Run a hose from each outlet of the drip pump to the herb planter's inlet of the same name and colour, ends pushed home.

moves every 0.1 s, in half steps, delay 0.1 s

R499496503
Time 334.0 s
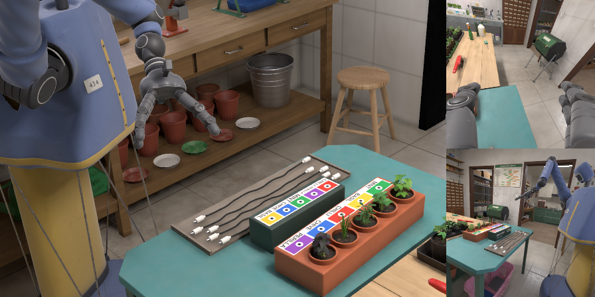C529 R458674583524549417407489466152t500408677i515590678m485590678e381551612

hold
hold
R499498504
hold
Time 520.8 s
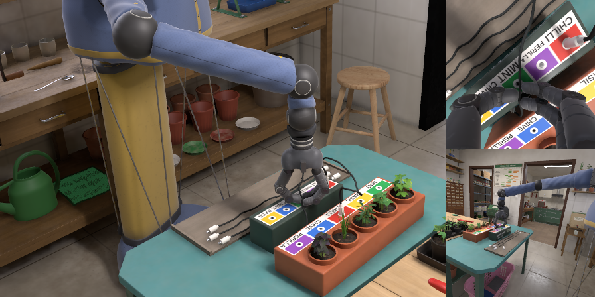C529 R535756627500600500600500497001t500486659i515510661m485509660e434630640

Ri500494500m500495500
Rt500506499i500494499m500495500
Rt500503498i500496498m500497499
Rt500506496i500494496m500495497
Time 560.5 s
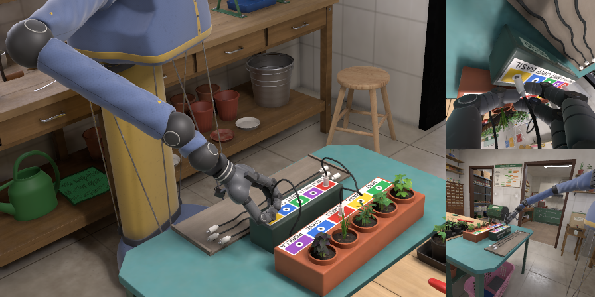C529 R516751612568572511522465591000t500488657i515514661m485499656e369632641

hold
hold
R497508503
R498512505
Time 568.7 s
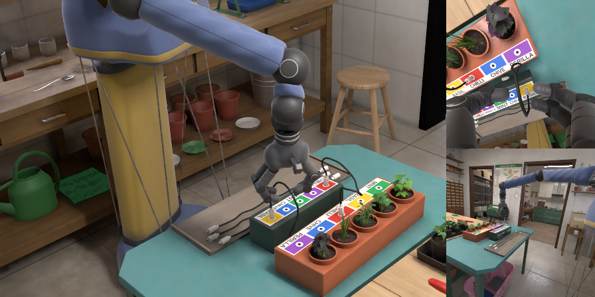C529 R521732600497599514402500479038t500469658i515530660m485529660e434605641

R499496503500498500500
hold
hold
Rt500504500i500495500m500496500
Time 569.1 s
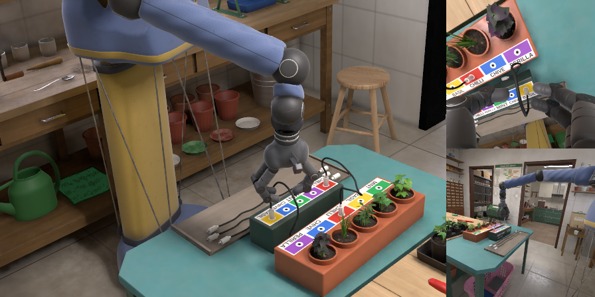C529 R521732600497599514402500478038t500469658i515530660m485529660e435605641

R498496505t500505500m500495500
Ri500495500m500495500
Rt500503500i500495500m500495500
Rt500502500i500495500m500495500
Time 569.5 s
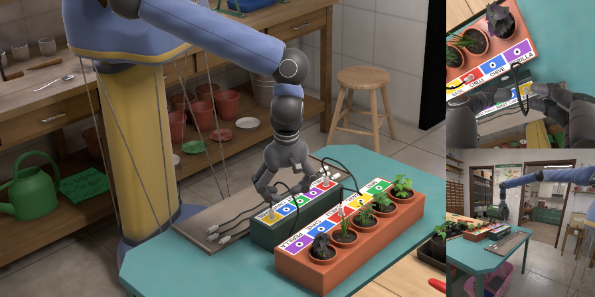C529 R521732600497599514402500478028t500474659i515525660m485524660e434605641

Rt500502500i500495500m500495500
Rt500503500i500495500m500495500
Rt500504500i500495500m500495500
Rt500504500i500495500m500495500
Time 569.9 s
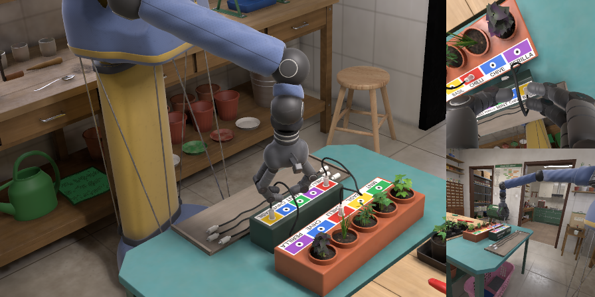C529 R521732600497599514402500478017t500478659i515518660m485517660e434605641

Rt500504500i500495500m500495500
Rt500504500i500495500m500495500
Rt500504500i500495500m500495500
Rt500504500i500495500m500495500
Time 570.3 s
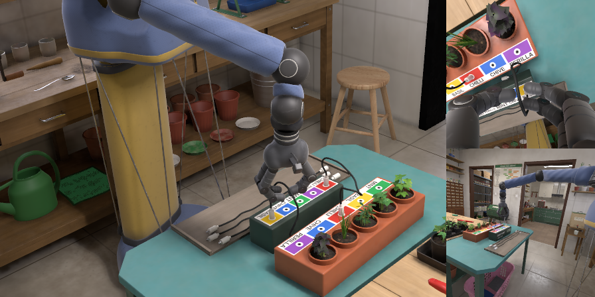C529 R521732600497599514402500478007t500482659i515512660m485512660e434605641

Rt500504500i500495500m500495500
Rt500505500i500495500m500495500
Rt500505500m500497500
R499492503500502500500t500505500
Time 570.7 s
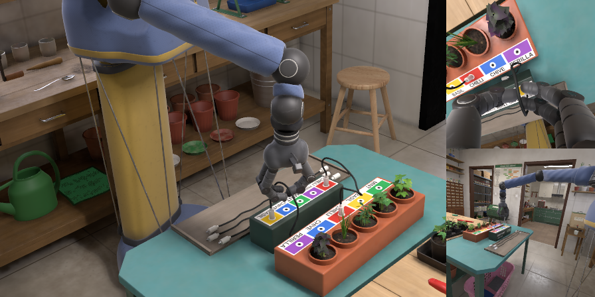C529 R521732600497599514402500478000t500488659i515507660m485507660e434605641

R497474499498506501500t500505500
R494454494496510499500t500501499i500498499m500498499
R493442492496512499500t500502497i500496498m500496498
R490440491497512499500t500504496i500494497m500493497
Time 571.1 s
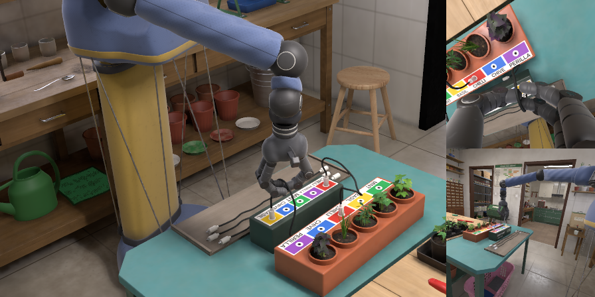C529 R520723598498599511401500486000t500491658i515505659m485507661e431602641

R487440488497518499500
R482436485498524501500i500496498
R472434482498532501500t500504498
R463432479498540501500i500496499m500493495
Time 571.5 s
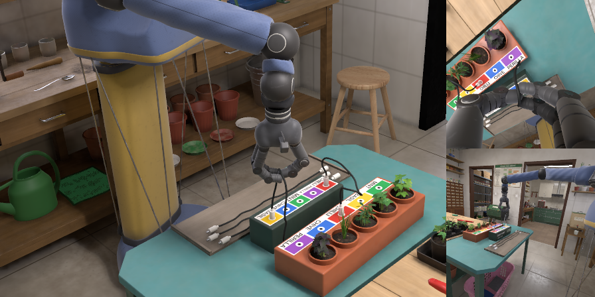C529 R515711594501600509400500506000t500492657i515503659m485506662e423598640

R452440479498546501500
R451448481500548500500
R444464486502550499500t500505497i500496498m500492494
R442474491504550499500
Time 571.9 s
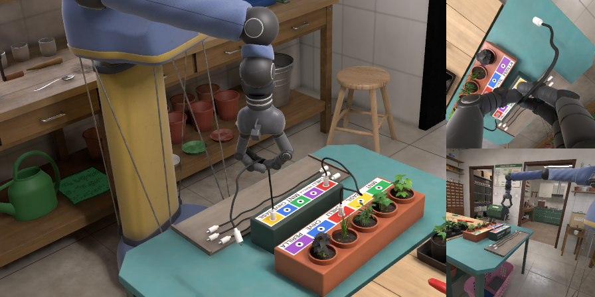C529 R504704590504600508409501541000t500492658i515503659m485506662e409598639

R437488497504550499500e439518496
R436498499506548498500e434522498
R435502502505548496500m500494496e427530498
R437502503505546496500e430526501
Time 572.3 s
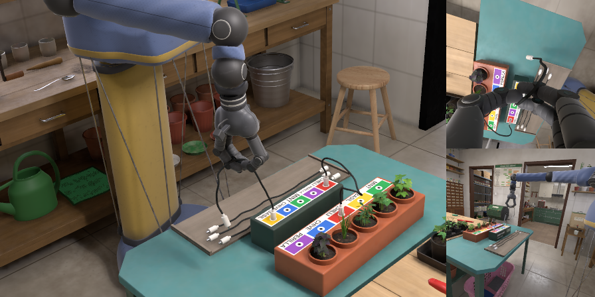C529 R492704589508599509426500567000t500492658i515503659m485504661e392602639

R459500504504530499500
hold
hold
hold
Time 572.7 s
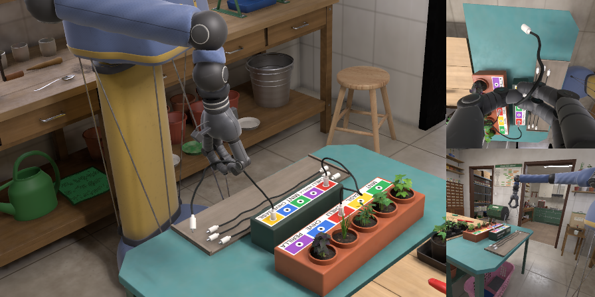C529 R488705590510599509435500576000t500492658i515503659m485503661e387603639

hold
R496494501
R496494501499500498500
hold
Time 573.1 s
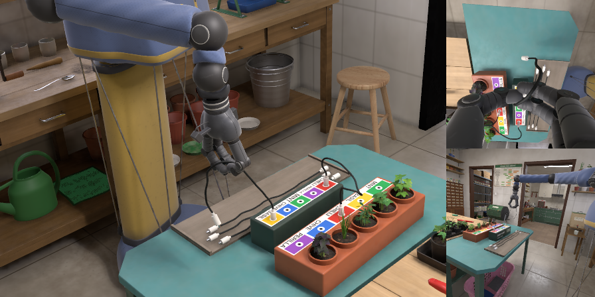C529 R487705589510599509435500576000t500492657i515503659m485503660e386604639

hold
hold
hold
hold
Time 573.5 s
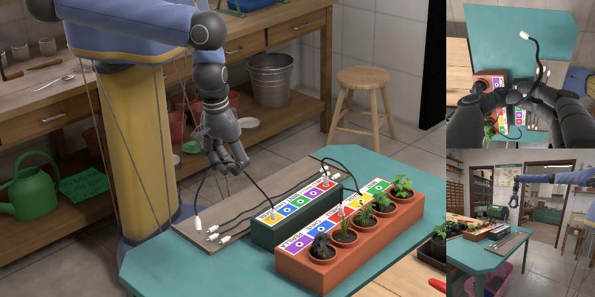C529 R487705589510599509435500576000t500492657i515503659m485503660e386604639

hold
hold
hold
hold
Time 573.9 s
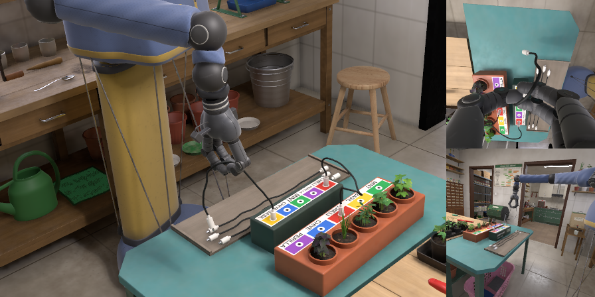C529 R487705589510599509435500576000t500492657i515503659m485503660e386604639

hold
hold
hold
hold
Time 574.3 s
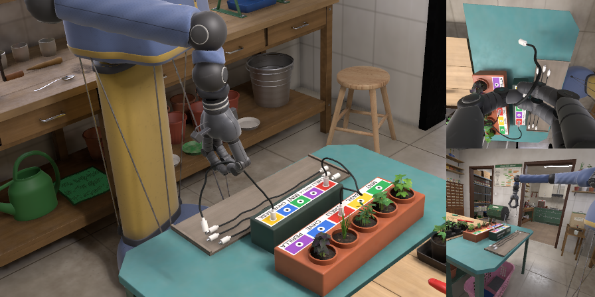C529 R487705589510599509435500576000t500492657i515503659m485503660e386604639

hold
hold
hold
hold
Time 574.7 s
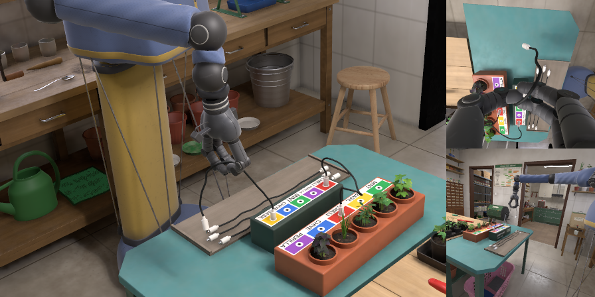C529 R487705589510599509435500576000t500492657i515503659m485503660e386604639

hold
hold
hold
hold
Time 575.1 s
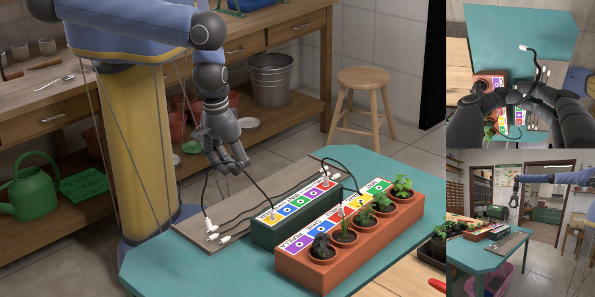C529 R487705589510599509435500576000t500492657i515503659m485503660e386604639

hold
hold
hold
hold
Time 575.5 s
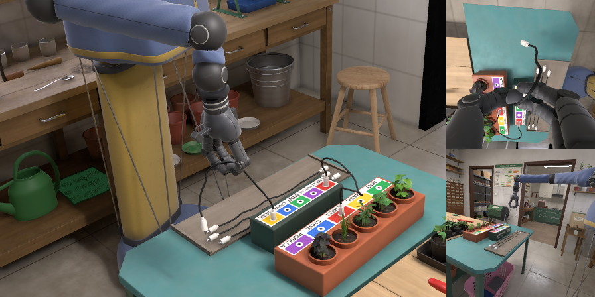C529 R487705589510599509435500576000t500492657i515503659m485503660e386604639

hold
hold
hold
hold
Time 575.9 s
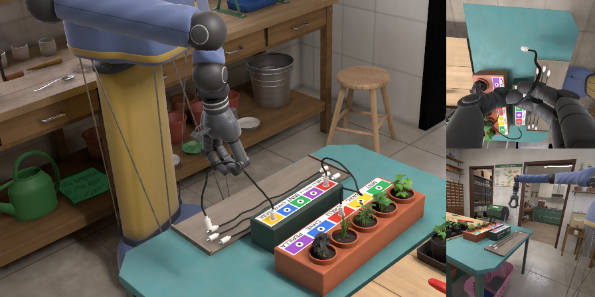C529 R487705589510599509435500576000t500492657i515503659m485503660e386604639

hold
hold
hold
hold
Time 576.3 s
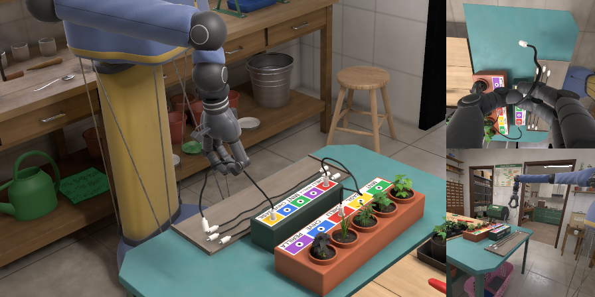C529 R487705589510599509435500576000t500493657i515503659m485503660e386604639

hold
hold
hold
hold
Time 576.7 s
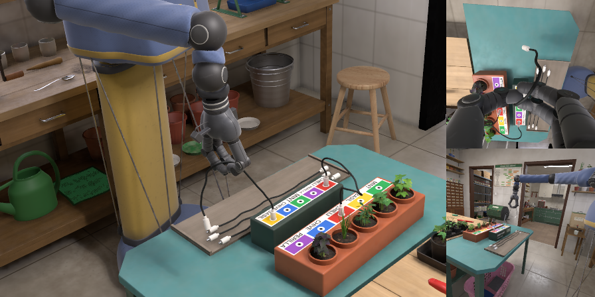C529 R487705589510599509435500576000t500493657i515503659m485503660e386604639

hold
hold
hold
hold
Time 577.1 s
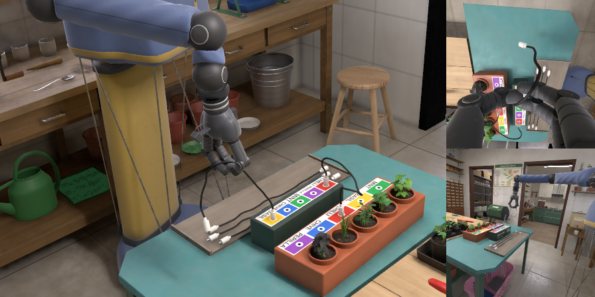C529 R487705589510599509435500576000t500493657i515503659m485503660e386604639

hold
hold
hold
Ri500496498
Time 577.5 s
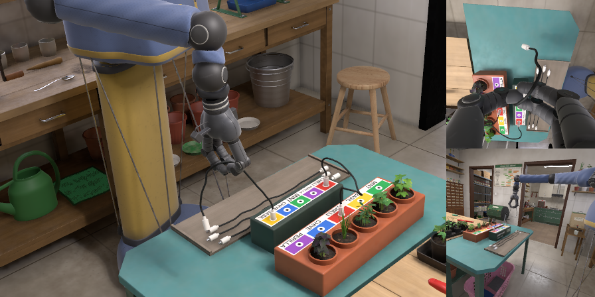C529 R487705589510599509435500576000t500493657i515503659m485503660e386604639

hold
hold
hold
hold
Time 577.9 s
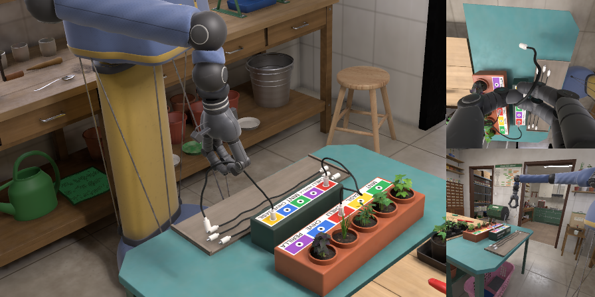C529 R487705589510599509435500576000t500493657i515502659m485503660e386604639

hold
hold
hold
hold
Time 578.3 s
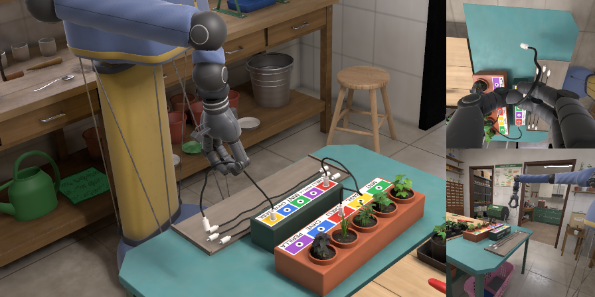C529 R487705589510599509435500576000t500493657i515502659m485503660e386604639

hold
hold
hold
hold
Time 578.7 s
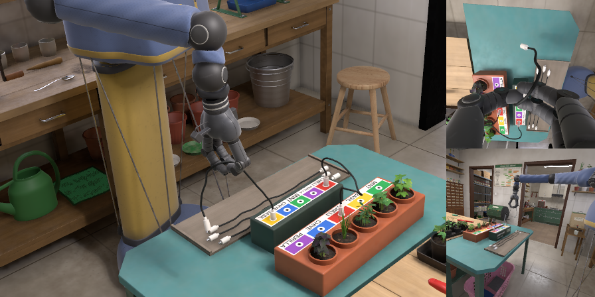C529 R487705589510599509435500576000t500493657i515502659m485503660e386604639

hold
hold
hold
hold
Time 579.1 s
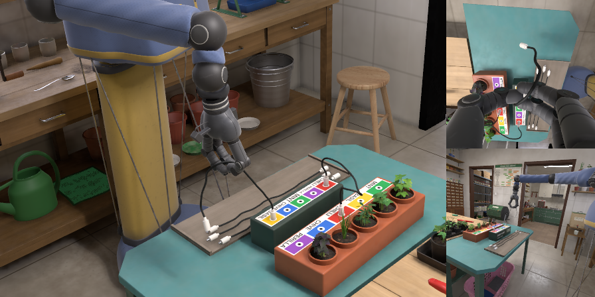C529 R487705589510599509435500576000t500493657i515502659m485503660e386604639

hold
hold
hold
hold
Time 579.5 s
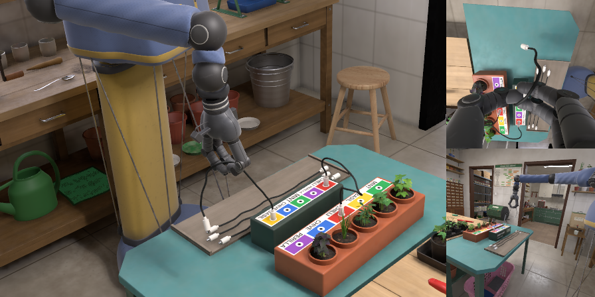C529 R487705589510599509435500576000t500493657i515502659m485503660e386604639

hold
hold
hold
hold
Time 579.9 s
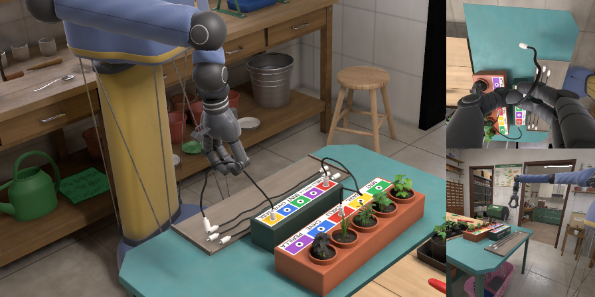C529 R487705589510599509435500576000t500493657i515502659m485503660e386604639

hold
hold
hold
R487500528499518503500
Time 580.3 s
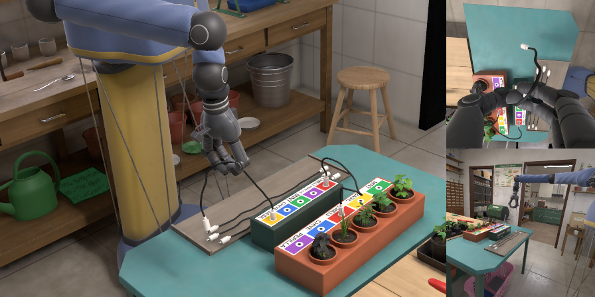C529 R487705589510599509435500576000t500493657i515502659m485503660e386604639

R474506552497536503500
R465510563497544503500
R463522564499548504500
R463528562499548504500
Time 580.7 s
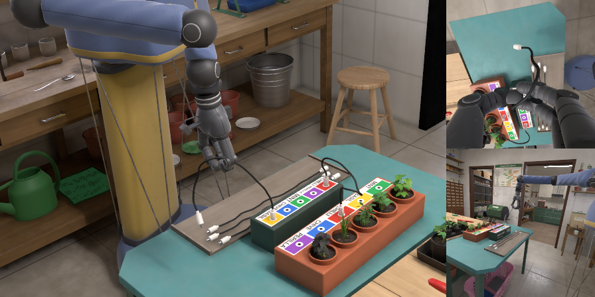C529 R480708601509600503462500592000t500493657i515502659m485502659e374609641

R462526560499548504500
R463524564501548504500e455518510
R468526566501548502500
R477524572501548502500
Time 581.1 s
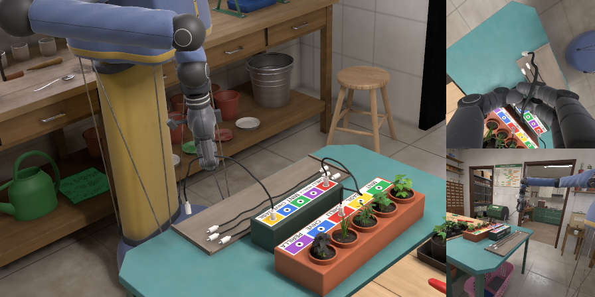C529 R473715614508600499497501600000t500493657i515502659m485502659e364613643

R482524576501548502500
R489524578502548499500
R494524579502546499500
R501522576502544499500
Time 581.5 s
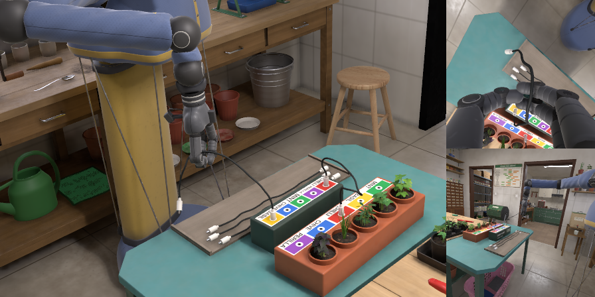C529 R470722632507600496536501593000t500493657i515502659m485502659e359617644

R511520573503544501500e515496495
R518520570503542501500
R526518567500540500500
R522524562500536500500
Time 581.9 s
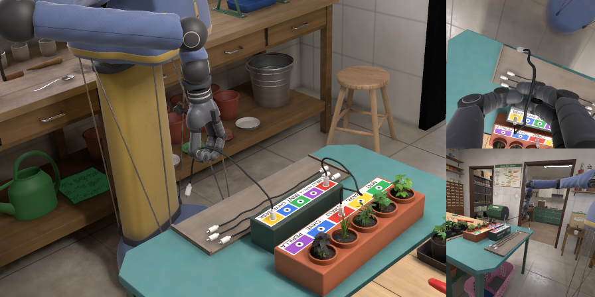C529 R474726644505600495561501580000t500493657i515502659m485502659e366616642

R517532553499530498500
R508540540499522496500
R499544532499516496500
R494548525499510496500e504512499
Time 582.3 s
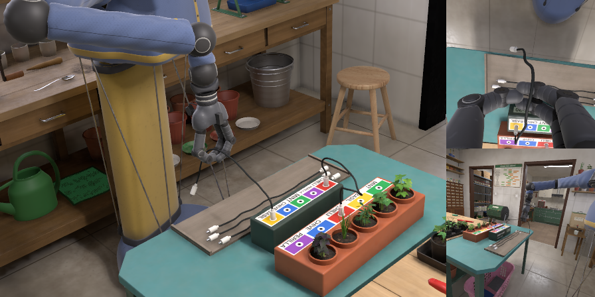C529 R476735653505600493574501567000t500493657i515502659m485502659e371617641

R495544521499508496500
R496526514
hold
hold
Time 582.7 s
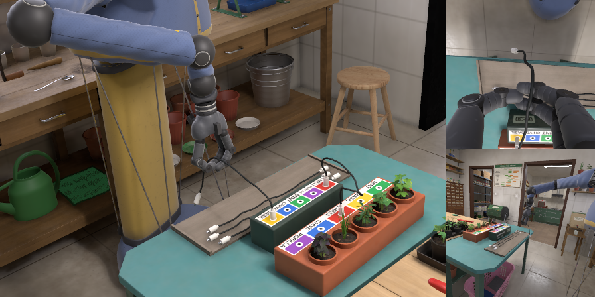C529 R476742656507599492576500565000t500493657i515502659m485502659e372619640

hold
hold
hold
hold
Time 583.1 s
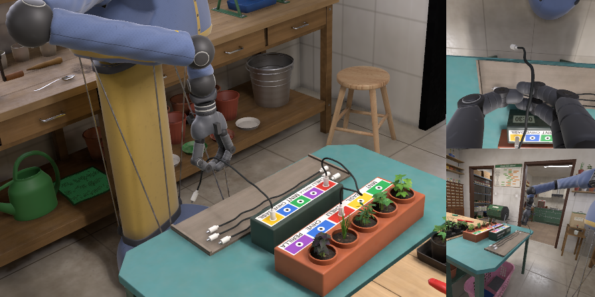C529 R476742656507599492576500565000t500493657i515502659m485502659e372619640

hold
hold
hold
hold
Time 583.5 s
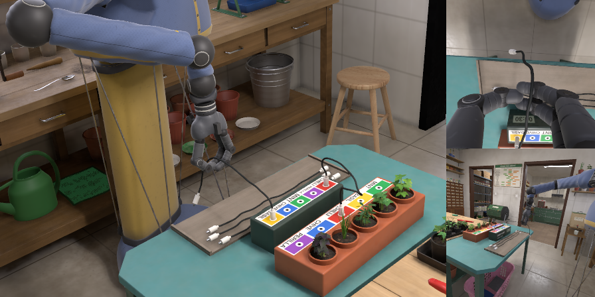C529 R476742656507599492576500565000t500493657i515502659m485502659e372619640

hold
hold
hold
hold
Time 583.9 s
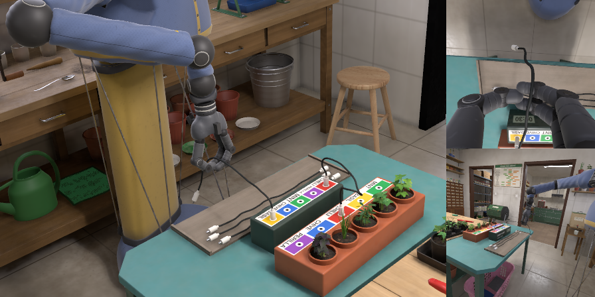C529 R476742656507599492576500565000t500493657i515502659m485502659e372619640

hold
hold
hold
hold
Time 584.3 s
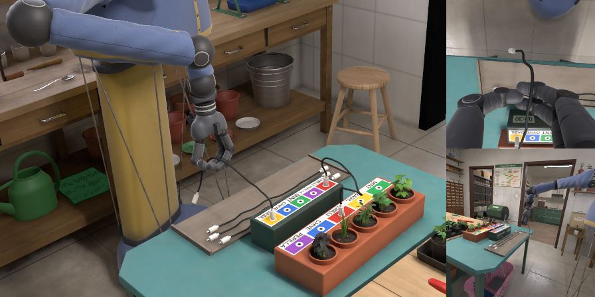C529 R476742656507599492576500565000t500493657i515502659m485502659e372619640

hold
hold
hold
hold
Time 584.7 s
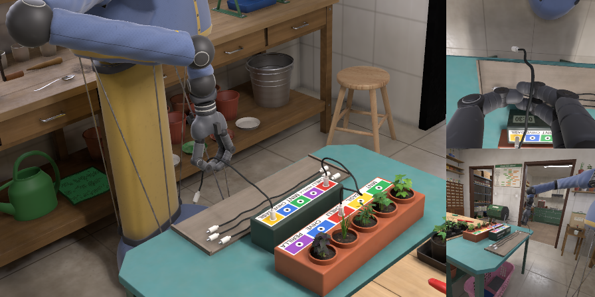C529 R476742656507599492576500565000t500493657i515502659m485502659e372619640

hold
hold
hold
hold
